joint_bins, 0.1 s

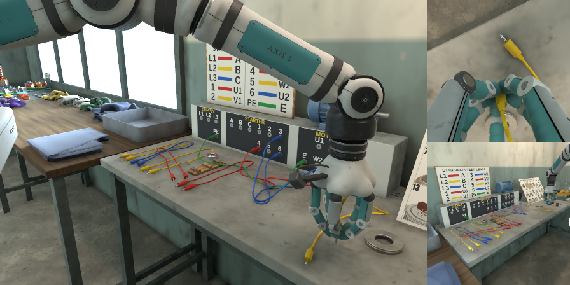R joints 25 66 51 0 62 -55, 709 -306 66, 0 0 -100, 86 51 0, 7, tips 0 -9 141, 10 -3 146, 9 10 143, -9 8 143, -9 -3 144. Torso joints 701. Camera 290 -667 403, 40 86 -31, 91 -42 -1

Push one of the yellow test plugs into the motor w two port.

128 128 127 128 128 128 10 128 128 128 128 128 128 128 128 128 128 128 128 128 128 128 128
